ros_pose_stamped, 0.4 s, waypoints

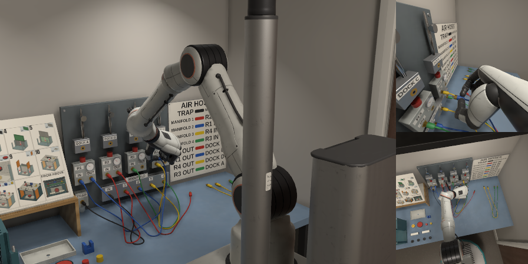R 773 -186 186, 54 -9 -84, -15 -99 1, 0, tips 24 52 154, 27 78 157, 9 64 89, -14 60 79, -31 59 72. Base. Camera -507 652 689, 75 -61 -25, -63 -77 -1
pose: {position: {x: 0.7726, y: -0.1859, z: 0.1862}, orientation: {x: 0.956, y: -0.071, z: 0.283, w: 0.025}}
gripper: {position: 0.0000}
thumb: {thumb_x: 0.0244, thumb_y: 0.0520, thumb_z: 0.1542}
index: {index_x: 0.0271, index_y: 0.0784, index_z: 0.1566}
middle: {middle_x: 0.0093, middle_y: 0.0641, middle_z: 0.0886}
ring: {ring_x: -0.0140, ring_y: 0.0605, ring_z: 0.0793}
little: {little_x: -0.0311, little_y: 0.0594, little_z: 0.0723}
base: {forward: 0.0000, left: 0.0000, turn_left: 0.000}

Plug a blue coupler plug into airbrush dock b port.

pose: {position: {x: 0.7960, y: -0.0930, z: 0.2273}, orientation: {x: 0.959, y: -0.036, z: 0.281, w: 0.012}}
gripper: {position: 0.0003}
thumb: {thumb_x: 0.0264, thumb_y: 0.0640, thumb_z: 0.1492}
index: {index_x: 0.0281, index_y: 0.0674, index_z: 0.1506}
ring: {ring_x: -0.0150, ring_y: 0.0615, ring_z: 0.0793}
little: {little_x: -0.0305, little_y: 0.0594, little_z: 0.0724}
base: {forward: 0.0001, left: 0.0000, turn_left: 0.000}
